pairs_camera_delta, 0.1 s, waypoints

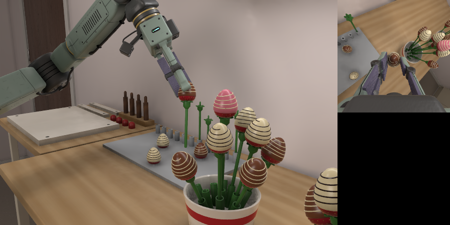R 30 -61 706, 48 88 -7, 2 -9 -100, 31. Base. Camera 358, -1 -97 -24

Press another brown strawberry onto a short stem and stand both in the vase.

position x=+41 y=+22 z=-36 rotation rx=-2.1 ry=+2.7 rz=+0.3 grip=-4 | base forward=-1 left=+0 turn_left=+0.0
